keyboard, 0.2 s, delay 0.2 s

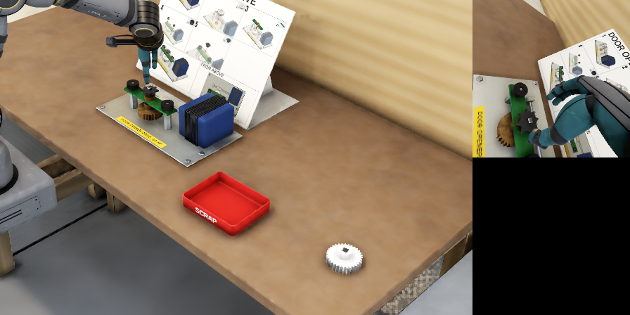R -184 923 1622, 0 100 0, 6 0 100, 55, tips 13 5 105, 20 73 106, 5 73 105. Base. Camera 1058, 1 58 81, 100 -2 0

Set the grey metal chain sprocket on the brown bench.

> a1 f19 w1 q2
